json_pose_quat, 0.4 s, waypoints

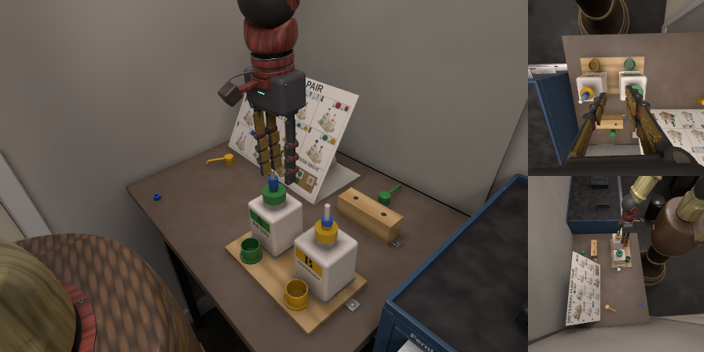R 440 201 260, 1 -1 -100, -18 98 -1, 39. Base. Camera 193 -232 610, 36 72 -59, 87 -49 -8
{"arm": {"position": [0.440, 0.201, 0.260], "rotation": [0.002, -0.091, 0.996, -0.004], "gripper": 0.039}, "base": [0.000, 0.000, 0.000]}

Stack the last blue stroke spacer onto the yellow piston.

{"arm": {"position": [0.379, 0.329, 0.210], "rotation": [-0.002, -0.116, 0.993, -0.003]}}
